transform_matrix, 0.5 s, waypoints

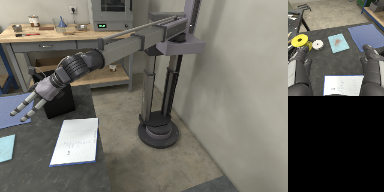R 616 -954 1069, -15 -79 -59, -98 19 0, 126, tips 18 -74 147, 18 74 147, -18 74 147, -18 -74 147. Camera 1253 -743 1489, -76 32 -56, 35 94 7
matrix: -0.110 -0.982 -0.153 0.616 -0.581 0.188 -0.792 -0.954 0.806 0.002 -0.592 1.069; gripper: 0.126; thumb: 0.018 -0.074 0.147; index: 0.018 0.074 0.147; middle: -0.018 0.074 0.147; ring: -0.018 -0.074 0.147

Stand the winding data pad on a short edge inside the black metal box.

matrix: -0.113 -0.982 -0.150 0.616 -0.598 0.188 -0.779 -0.954 0.793 0.002 -0.609 0.945
